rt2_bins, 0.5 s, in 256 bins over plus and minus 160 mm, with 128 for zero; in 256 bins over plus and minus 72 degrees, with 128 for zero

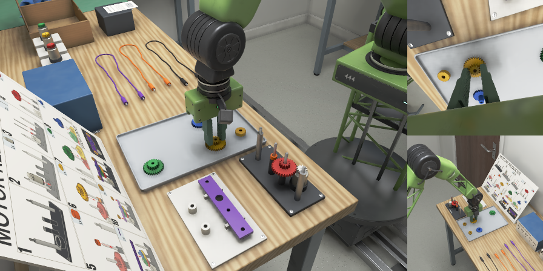R 761 -38 14, 0 0 -100, 99 -15 0, 22. Camera 1102 401 514, -44 -62 -66, -80 60 -4

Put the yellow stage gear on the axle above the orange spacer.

0 126 137 170 127 128 129 255
